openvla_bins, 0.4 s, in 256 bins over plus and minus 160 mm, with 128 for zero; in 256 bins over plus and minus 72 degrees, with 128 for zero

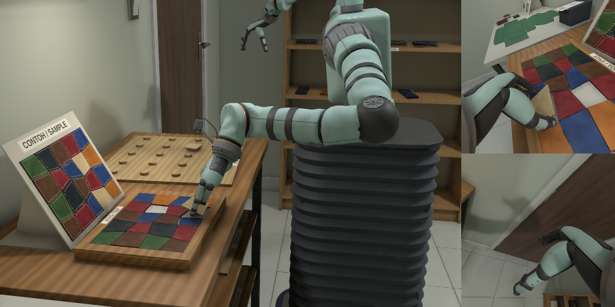R 86 -383 1903, 0 95 30, -81 -18 55, 81, tips 13 -10 103, 18 89 104, 3 90 105. L -74 106 1116, -42 80 42, 8 -43 90, 33, tips 13 -8 105, 13 -71 105, 6 -37 55. Base. Camera 486, 0 -95 -30

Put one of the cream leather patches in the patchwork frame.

128 128 128 128 128 128 255 128 128 128 128 128 128 128 128 128 129 131 130 127 127 128 59 128 128 128 128 128 128 128 128 128 128 128 128
